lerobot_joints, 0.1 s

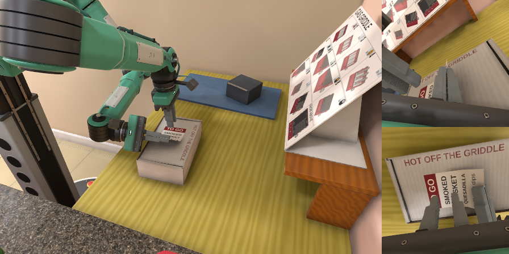R joints 93 11 -117 97 82 -63 87, 533 24 127, 10 0 -99, 4 -100 0, 20. L joints 32 9 -86 95 -50 -95 43, 534 -37 102, 98 17 -13, 2 -67 -74, 0. Torso joints 812. Base. Camera 772 -600 617, -21 76 -61, 96 27 0
{"right_j1.pos": 92.8, "right_j2.pos": 10.6, "right_j3.pos": -117.1, "right_j4.pos": 97.4, "right_j5.pos": 82.4, "right_j6.pos": -63.1, "right_j7.pos": 87.3, "right_grip.pos": 18, "left_j1.pos": 32.0, "left_j2.pos": 9.0, "left_j3.pos": -86.0, "left_j4.pos": 95.2, "left_j5.pos": -49.9, "left_j6.pos": -94.5, "left_j7.pos": 43.4, "left_grip.pos": 0, "t1.pos": 811.9, "forward.pos": 0.0, "left.pos": 0.0, "turn_left.pos": 0.0}

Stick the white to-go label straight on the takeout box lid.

{"right_j1.pos": 91.0, "right_j2.pos": 9.3, "right_j3.pos": -118.6, "right_j4.pos": 95.8, "right_j5.pos": 80.8, "right_j6.pos": -61.2, "right_j7.pos": 88.0, "right_grip.pos": 18, "left_j1.pos": 31.8, "left_j2.pos": 8.8, "left_j3.pos": -85.9, "left_j4.pos": 94.9, "left_j5.pos": -49.9, "left_j6.pos": -94.3, "left_j7.pos": 44.1, "left_grip.pos": 0, "t1.pos": 813.4, "forward.pos": 0.0, "left.pos": 0.0, "turn_left.pos": 0.0}
